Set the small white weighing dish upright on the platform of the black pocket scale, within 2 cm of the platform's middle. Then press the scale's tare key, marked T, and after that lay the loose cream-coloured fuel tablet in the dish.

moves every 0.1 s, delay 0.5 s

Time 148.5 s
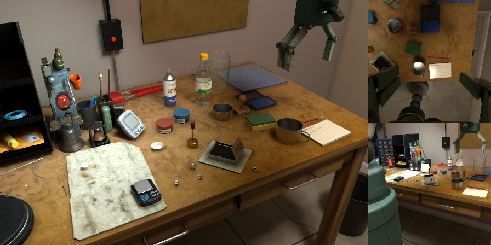C532 R598602500500600500591500541164e617434375

hold
R498503499
R495507497500500500489
R490515495
R484524491500501500478
R478532488
R474537485500502500490
R470538484
R467535482499502501490
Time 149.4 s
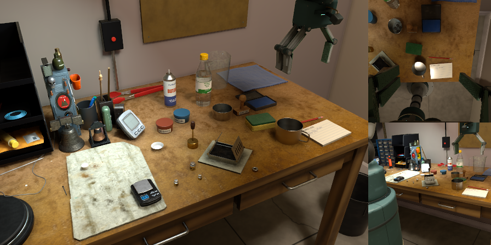C532 R597604499500600500591500541159e617434376

R464530481
R460524480499502501490
R456516478499502501500
R454509478498502501490
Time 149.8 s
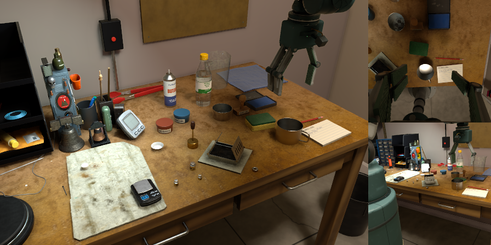C532 R586619493501600501592499538131e612437383

R453504478498503502500
R452501478499503502490
R452499477499502502500
R452499478499502502490
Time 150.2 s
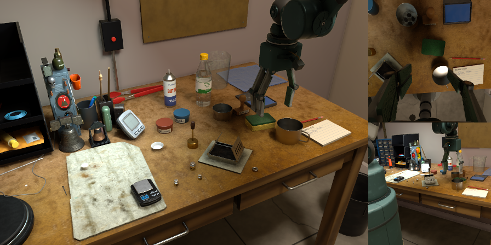C532 R569632485501600501593498536109e603441390

R453500478499503502500
R452500478499503502490
R452500478499502502500
R452500478499502502495
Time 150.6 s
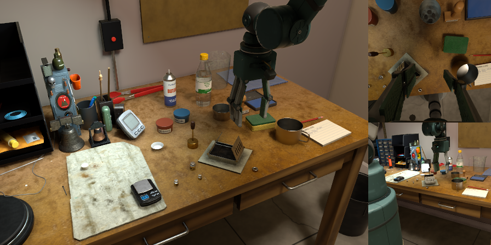C532 R548633475502600501595498532087e594442388

R451499479499502502500
R451499480499502502500
R451500485499502502500
R451502494
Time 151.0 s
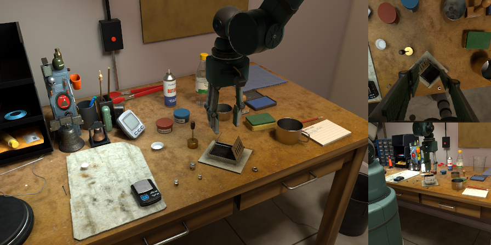C532 R527634465502600501596498528065e585443384

R456503508498501502500
R465503523499502502500
R472507534
R475513538
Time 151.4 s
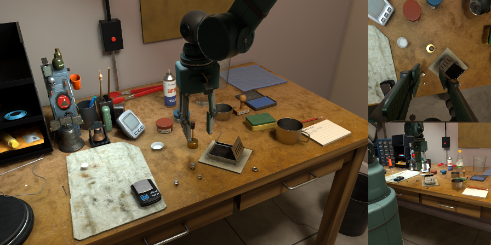C532 R506634455502600501597498525059e576444381

R478520533500500502500
R479525521
R483523510
R489516503
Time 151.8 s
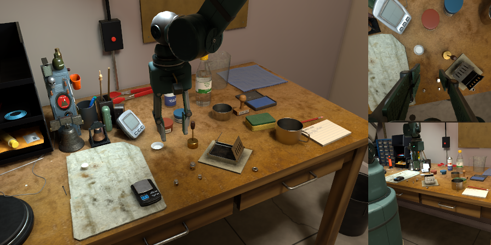C532 R488635461502600500597498522059e566450384

R495508500
hold
hold
R500500501
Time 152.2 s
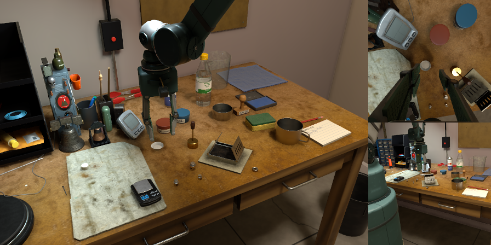C532 R479645472501600499598499522059e557461395

R499504501
R498509501
R497514500
R497517500
